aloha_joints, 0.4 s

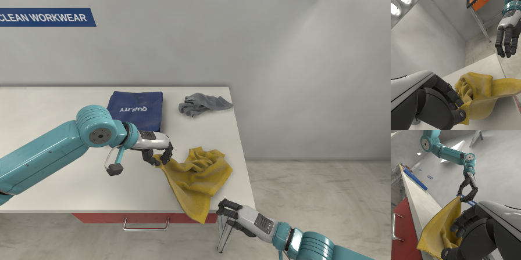R joints 4 53 -56 112 35 9 -5, 320 -90 879, 37 53 -76, 44 62 65, 33, tips 15 23 124, 21 71 126, 4 71 126. L joints 48 41 -54 113 60 -66 -2, 441 105 984, 3 0 -100, -51 86 -2, 4, tips 15 -39 123, 21 -57 125, 4 -58 124. Torso joints 388. Base. Head 0 46. Camera 123 0 1446, 70 0 -72, 0 -100 0
[0.841, 0.711, -0.941, 1.969, 1.045, -1.152, -0.038, 0.04, 0.015, -0.039, 0.123, 0.021, -0.057, 0.125, 0.004, -0.058, 0.124, 0.075, 0.916, -0.974, 1.963, 0.604, 0.165, -0.092, 0.34, 0.015, 0.023, 0.124, 0.021, 0.071, 0.126, 0.004, 0.071, 0.126, 0.388, 0.000, 0.000, 0.000, 0.001, 0.800]

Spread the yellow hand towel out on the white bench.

[0.841, 0.712, -0.941, 1.969, 1.045, -1.152, -0.038, 0.00, 0.016, -0.044, 0.121, 0.021, -0.052, 0.123, 0.004, -0.057, 0.124, 0.146, 0.778, -1.135, 1.642, 0.501, 0.511, -0.041, 0.36, 0.015, 0.023, 0.124, 0.021, 0.072, 0.126, 0.004, 0.072, 0.126, 0.388, 0.000, 0.000, 0.000, 0.001, 0.800]
